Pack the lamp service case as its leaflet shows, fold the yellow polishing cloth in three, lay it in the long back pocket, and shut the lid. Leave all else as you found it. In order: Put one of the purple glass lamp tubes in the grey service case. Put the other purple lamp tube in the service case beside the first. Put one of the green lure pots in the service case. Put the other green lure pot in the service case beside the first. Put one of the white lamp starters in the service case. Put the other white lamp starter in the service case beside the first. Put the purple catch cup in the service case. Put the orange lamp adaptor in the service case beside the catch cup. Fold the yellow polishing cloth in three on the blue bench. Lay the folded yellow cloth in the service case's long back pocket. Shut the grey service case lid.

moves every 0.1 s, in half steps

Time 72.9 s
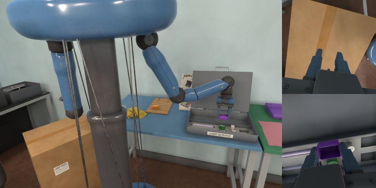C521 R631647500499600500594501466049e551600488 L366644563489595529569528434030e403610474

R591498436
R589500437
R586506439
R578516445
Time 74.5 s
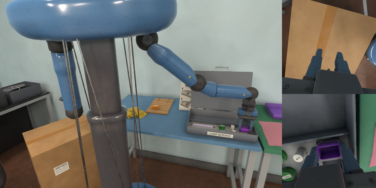C521 R655660483500600500594500466049e578580482 L366644563489595529569528434030e403610474

R499514498
hold
R500500500
hold
R500500500500500500510
R500500500500500500507
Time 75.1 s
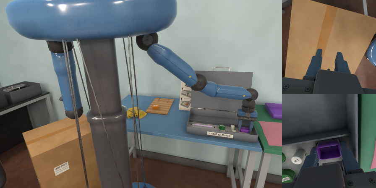C521 R655661483500600500594500466049e578579482 L366644563489595529569528434030e403610474

hold
hold
hold
hold
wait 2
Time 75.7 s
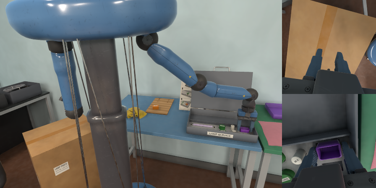C521 R655661483500600500594500466056e578580482 L366644563489595529569528434030e403610474

R500468500
R495440503502500499510
R470438521501498502500
R444452540501496502500
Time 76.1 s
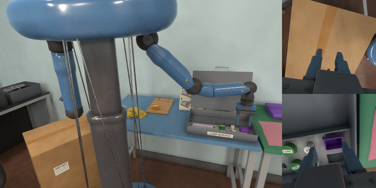C521 R651650486500600500595500467056e573585483 L366644562489595529569528434030e403610474

R424474554500496500500
R411492563500496500500
R407500565501496502500
R409502564501496502500
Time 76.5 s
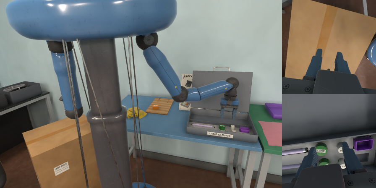C521 R632648500501600501595500470056e555598487 L366644563489595529569528434030e403610474

R409502564499494503500
R407502565499494503500
R410502566501496502500
R410502566500496500500
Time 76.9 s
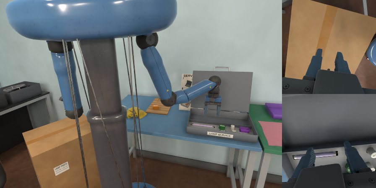C521 R612648514500600500597500474066e539605490 L366644563489595529569528434030e403610474

R408500567500494500500
R410500566
R411502563501496502500
R409502564501494502500
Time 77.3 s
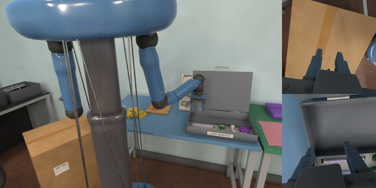C521 R591648529501600500597499478066e525608490 L366644563489595529569528434030e403610474

R410500566501494502500
R411500565501496502500
R411502565501496502500
R410502566501494502500
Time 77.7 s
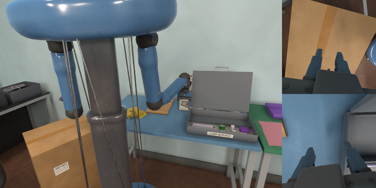C521 R572648543500600500598500481066e518609488 L366644563489595529569528434030e403610474

R410500568
R410502568501496502500
R414504570501494502500
R415504572501494502500
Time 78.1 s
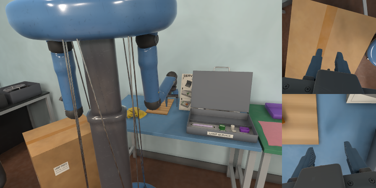C521 R552649558500600500599500485066e515609489 L366644563489595529569528434030e403610474

R415504572501496502500
R415504572503496501500
R417502571503494501500
R422502569
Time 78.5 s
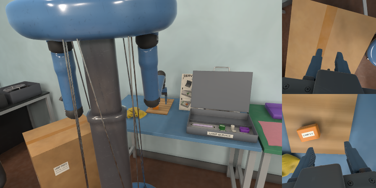C521 R534649574500600500599500489066e515608496 L366644563489595529569528434030e403610474

R436502555500496500500
R453502540
R476500523
R495500507501500502500
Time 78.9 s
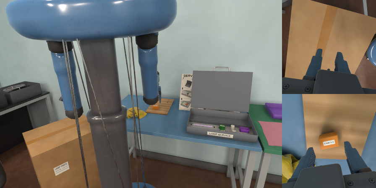C521 R525650581501600500600499491066e514607503 L366644563489595529569528434030e403610474

hold
hold
R500522500500498500500
R500544500500494500500
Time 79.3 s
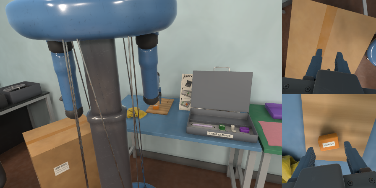C521 R525653581500600500600500492066e514607503 L366644563489595529569528434030e403610474

R500548500
R501542502
R500524500
hold
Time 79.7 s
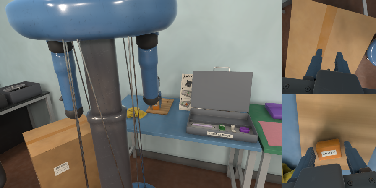C521 R525660581500600500600500493066e514607502 L366644563489595529569528434030e403610474

hold
R500500500500500500480
hold
hold
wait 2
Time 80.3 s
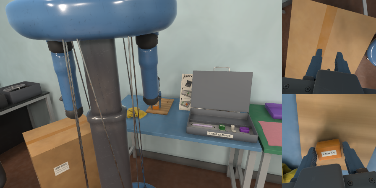C521 R525661581500600500600500493052e514607502 L366644563489595529569528434030e403610474

hold
hold
hold
R500468500500500500495
R505438496
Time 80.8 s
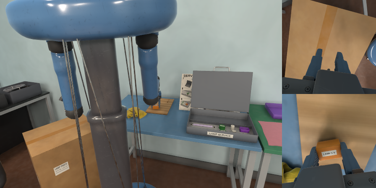C521 R525658581500600500600500493049e514607502 L366644563489595529569528434030e403610474

R523430478500502500500
R544440459
R563466443498504501500
R578488431500506500500
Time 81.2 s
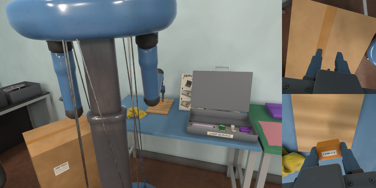C521 R534646573500600500600500491049e515608498 L366644563489595529569528434030e403610474

R582500425500506500500
R582502425499506498500
R582500425499506498500
R582500425499504498500
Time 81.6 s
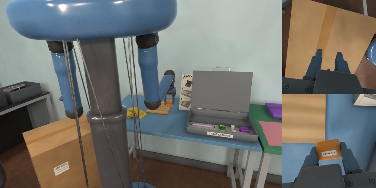C521 R553646557499600501599501487049e515609489 L366644563489595529569528434030e403610474

R582502427499504498500
R584502426499506498500
R583502424497506499500
R582502425497504499500
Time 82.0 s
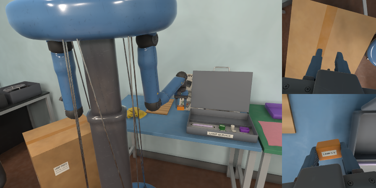C521 R571646540499600501599501483049e516609486 L366644563489595529569528434030e403610474

R584500426499504498500
R584500426499506498500
R584500426499506498500
R584500426499506498500
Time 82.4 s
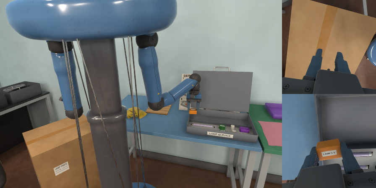C521 R589646523500600501598501479049e521609487 L366644563489595529569528434030e403610474

R584500426
R584502426497504499500
R584502426498506501500
R584500426500506500500
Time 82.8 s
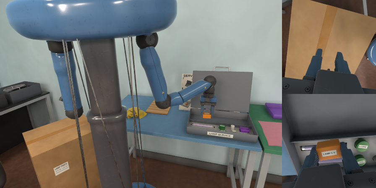C521 R607646507499600500597501475049e533607487 L366644563489595529569528434030e403610474

R584498426499506498500
R584500426499506498500
R583500424499504498500
R583500424499504498500
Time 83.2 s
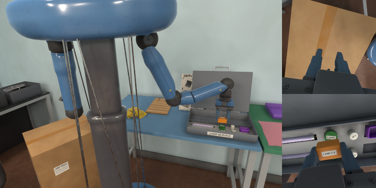C521 R625647490499600501596501471049e547602484 L366644563489595529569528434030e403610474

R584498426499506498500
R584500426499506498500
R582506430499504498500
R572516437499504498500
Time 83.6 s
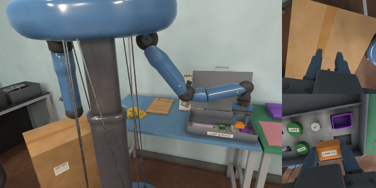C521 R644647474499600501595501468049e564592478 L366644563489595529569528434030e403610474

R545530460
R517540485
R503528501
R499508503
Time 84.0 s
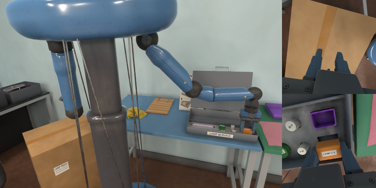C521 R650654469500600500594500467049e570587476 L366644563489595529569528434030e403610474

hold
hold
R503516501
R501530502
